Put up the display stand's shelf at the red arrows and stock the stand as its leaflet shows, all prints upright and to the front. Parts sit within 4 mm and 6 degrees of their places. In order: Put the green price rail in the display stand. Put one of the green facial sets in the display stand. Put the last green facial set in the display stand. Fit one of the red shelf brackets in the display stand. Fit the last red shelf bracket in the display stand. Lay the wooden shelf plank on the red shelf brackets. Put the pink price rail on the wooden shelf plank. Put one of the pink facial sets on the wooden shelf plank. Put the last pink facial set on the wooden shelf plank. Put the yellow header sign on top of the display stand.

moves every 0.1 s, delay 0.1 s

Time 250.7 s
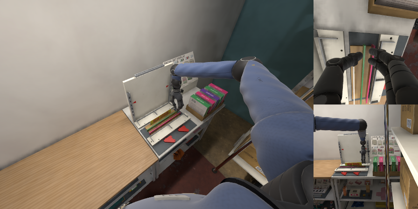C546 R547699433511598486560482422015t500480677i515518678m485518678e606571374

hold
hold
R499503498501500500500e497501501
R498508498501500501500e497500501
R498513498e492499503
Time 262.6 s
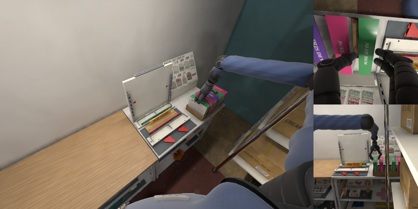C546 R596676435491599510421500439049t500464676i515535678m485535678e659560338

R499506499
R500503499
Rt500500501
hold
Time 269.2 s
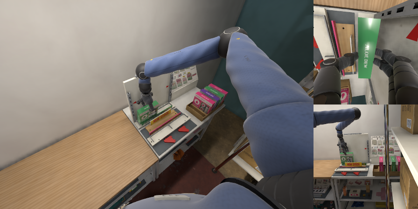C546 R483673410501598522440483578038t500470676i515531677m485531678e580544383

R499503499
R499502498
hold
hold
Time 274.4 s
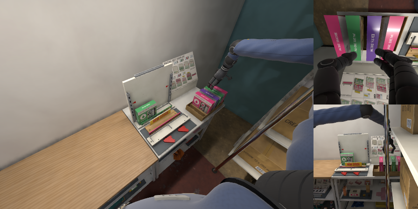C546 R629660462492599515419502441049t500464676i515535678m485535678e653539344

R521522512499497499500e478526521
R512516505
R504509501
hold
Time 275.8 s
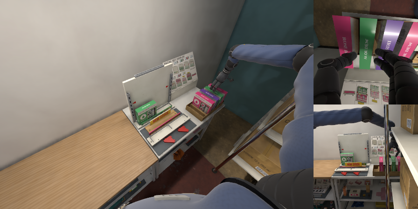C546 R637670467491599512421500438049t500464676i515535678m485535678e645547352

R500511498
R499510498
R499509498
R499507498
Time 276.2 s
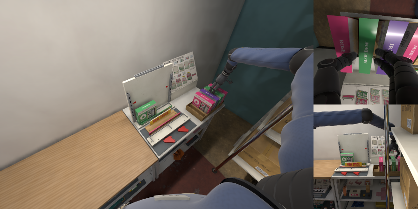C546 R637675467491599511421500438049t500464676i515535678m485535678e644550352

R499506498
R500505498
R500504498
R499501498
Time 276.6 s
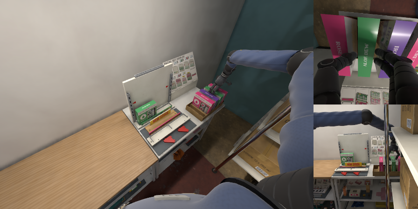C546 R638679467491599512421500438049t500464676i515535678m485535678e644552353

hold
Rt500504500i500496500m500495500
Ri500495500
Rt500505500m500494500
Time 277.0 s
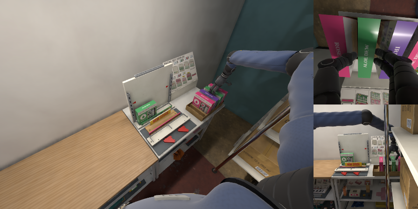C546 R638679467491599511421500438045t500466676i515533678m485533678e644553353

Rt500499500i500501500m500494500
Rt500508498i500494499m500493498
Rt500518495i500487497m500487496
Rt500526491i500482495m500483494
Rm500483494
Rt500525491i500481494m500481494
hold
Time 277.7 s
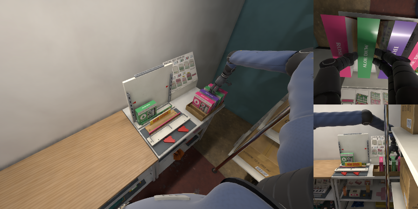C546 R638679467491599511421500438038t500469676i515530678m485529678e643553353

hold
R498494498
R498490498
R499484498
R500480498
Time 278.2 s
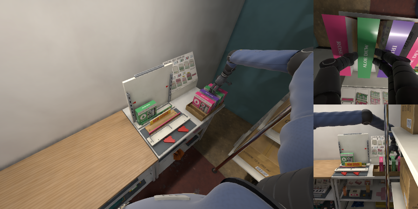C546 R637678467491599511422500438038t500469676i515530678m485529678e644552352

R499475498
R498470499
R499460499e495484503
R499449498e494477503
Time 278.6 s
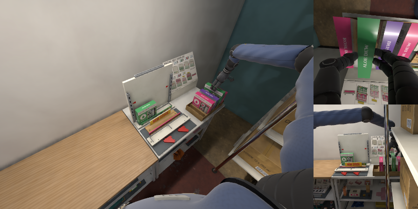C546 R637667467491599512421501438038t500469676i515530678m485529678e646547350

R499440498
R498436498
R498436497
R494437495
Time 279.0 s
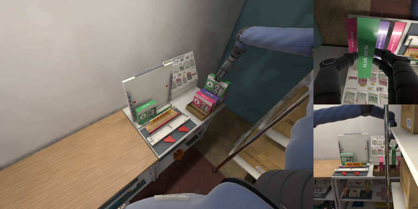C546 R637640467491599513421501438038t500469676i515530678m485529678e648534347

R482445487499496500500
R468457479499491499500e501480495
R456475471499487499500e505486492
R449491466500484500500e508494491
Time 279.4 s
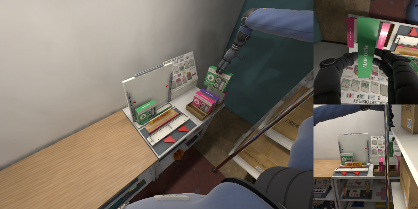C546 R628621461491599512427502431038t500469676i515530678m485529678e651525342

R448501464500481500500
R447503464500479500500
R447503465500478501500
R447503465501477501500e502501498
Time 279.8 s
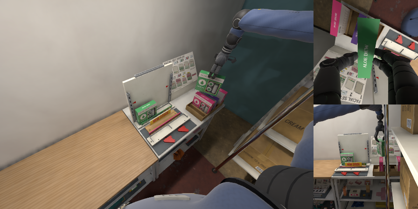C546 R605622446489599510450503413038t500469676i515530678m485529678e656523337

R446503465501476501500e500499500
R445504465501475501500e497499503
R444509470501475501500
R443515476502475501500
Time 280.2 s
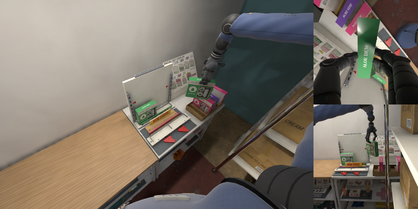C546 R582624432486599508484506401038t500469676i515530678m485529678e657522336

R443520483502475501500
R443524488502475501500e477503524
R444527493502476501500e474504526
R445529497503477502500e470508528
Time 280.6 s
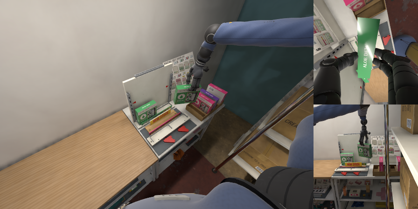C546 R558634426484599506521509403038t500469676i515530678m485529678e649523345

R446532502503478502500e467513530
R450534507503480502500e463515531
R455536514503483502500e461515530
R460536520503486501500e462519528
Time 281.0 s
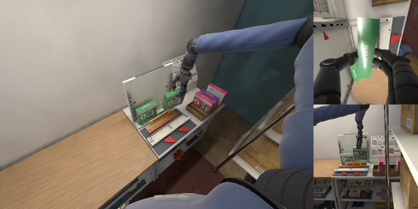C546 R536649428481598503550513414038t500469676i515530678m485529678e634526358

R468532523503491501500e466522524
R477527521502495501500e473519518
R487517514e480512512
R492509508
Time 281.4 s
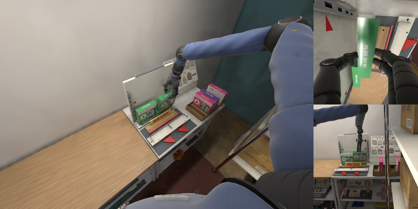C546 R525663437480598503560514422038t500469676i515530678m485529678e619533368

R496502503
hold
R499498499
hold
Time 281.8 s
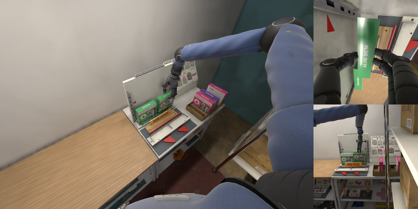C546 R523664439480598503560515422038t500469676i515530678m485529678e615534370

hold
hold
R498501500
R498505501501500500500
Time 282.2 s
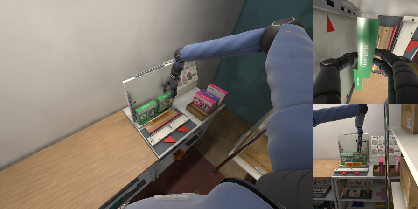C546 R523665439480598503560515422038t500469676i515530678m485529678e615534370

R497509501
R496512501
R497512501501500500500
R498511500
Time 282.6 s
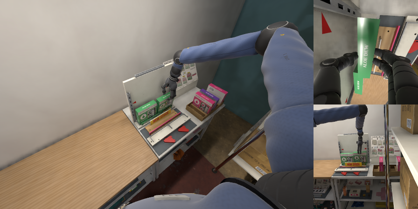C546 R522670441480598504560516422038t500469676i515530678m485529678e614537371

R499508499
R499506498
R499503498
R499501498
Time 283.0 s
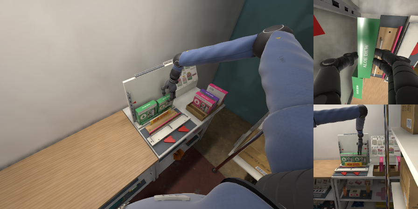C546 R522675441480598504560516422038t500469676i515530678m485529678e613540372

R499499499
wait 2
R499499499t500512497i500490498m500490498
Rt500501500i500499500m500499500
Rt500499500i500501500m500501500
Rt500498500i500503500m500503500
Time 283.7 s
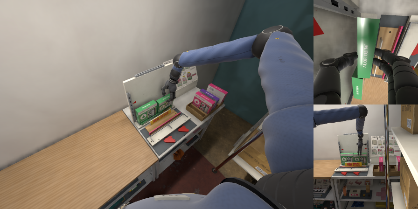C546 R522675441480598505560516422041t500467677i515530678m485530678e613541372

Rt500497500i500504500m500504500
hold
hold
Rm500502500
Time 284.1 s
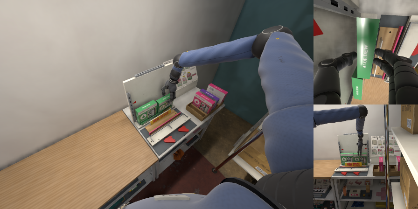C546 R522675441480598505560516422048t500464677i515534678m485534678e613541372

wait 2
R499499499501500501500t500496500i500504500m500504500
R498501500503500503500t500495500
R497503501507500505500i500504500
R496505503510500507500
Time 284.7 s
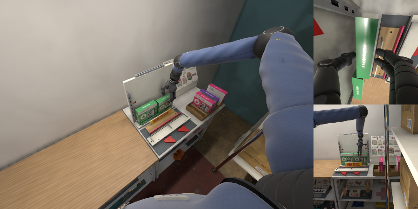C546 R522676441478597506560519422054t500461677i515537678m485538678e615542371

R497504503510500508500
R497501502509500507500
R497493500506500505500
R499484498e508494495
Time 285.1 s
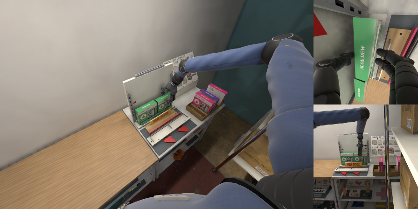C546 R520677444468593520557535426058t500459677i515539678m485539678e623546367

R504479492t500492500i500509500m500509500e511490493
R512481481500501500500t500487500i500514500m500514500e519494488
R520488469503509498500i500512500e526496483
R525492460508520495500
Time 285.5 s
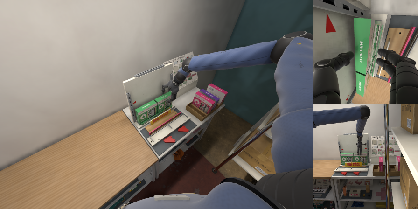C546 R523671440467592522556538426071t500453677i515546678m485545679e630543363

R526495456512526494500e522497484
R523499458515529498500e515500489
R520502459516531502500
R522505457509533508500
